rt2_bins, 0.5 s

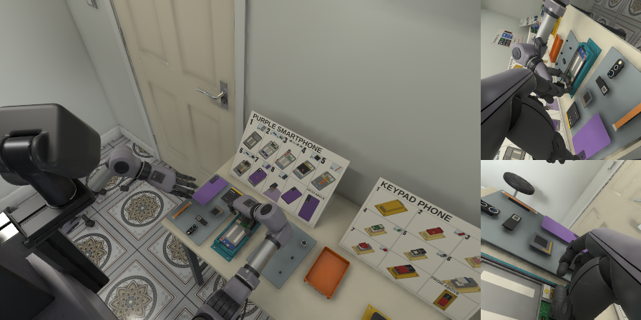R 568 -13 27, 0 21 -98, 18 96 21, 4, tips 16 33 108, 22 61 110, 5 44 74, -11 40 66, -27 38 59. L 469 189 142, 57 -1 -82, -10 99 -8, 96, tips 15 12 123, 26 -105 124, 5 -106 125, -16 -106 122, -40 -102 103. Base. Camera 142 -369 1021, 50 41 -76, 64 -77 1

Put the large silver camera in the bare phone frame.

0 131 114 145 128 128 128 241 128 127 128 128 128 128 128 128 128 128 128 128 128 128 128 128 128 128 128 128 128 0 128 128 128 128 128 128 128 128 128 128 128 128 128 128 128 128 128 128
